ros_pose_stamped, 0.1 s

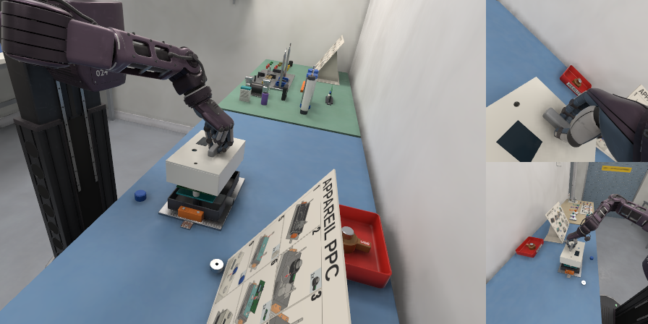R 510 -59 1015, -2 -3 -100, 99 15 -3, 11, tips 14 25 105, 20 48 105, 7 48 105, -8 36 47, -18 35 43. Base. Camera 806 -632 1358, -31 80 -50, 90 42 11
pose: {position: {x: 0.5099, y: -0.0586, z: 1.0152}, orientation: {x: -0.652, y: -0.758, z: 0.018, w: 0.000}}
gripper: {position: 0.0107}
thumb: {thumb_x: 0.0143, thumb_y: 0.0245, thumb_z: 0.1047}
index: {index_x: 0.0204, index_y: 0.0479, index_z: 0.1055}
middle: {middle_x: 0.0068, middle_y: 0.0477, middle_z: 0.1051}
ring: {ring_x: -0.0082, ring_y: 0.0360, ring_z: 0.0472}
little: {little_x: -0.0185, little_y: 0.0350, little_z: 0.0428}
base: {forward: 0.0000, left: 0.0000, turn_left: 0.000}

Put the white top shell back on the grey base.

pose: {position: {x: 0.5097, y: -0.0588, z: 1.0156}, orientation: {x: -0.652, y: -0.758, z: 0.018, w: 0.001}}
gripper: {position: 0.0000}
thumb: {thumb_x: 0.0162, thumb_y: 0.0468, thumb_z: 0.0965}
index: {index_x: 0.0180, index_y: 0.0372, index_z: 0.1013}
middle: {middle_x: 0.0050, middle_y: 0.0375, middle_z: 0.1002}
ring: {ring_x: -0.0083, ring_y: 0.0358, ring_z: 0.0471}
little: {little_x: -0.0182, little_y: 0.0351, little_z: 0.0427}
base: {forward: 0.0002, left: -0.0001, turn_left: 0.000}
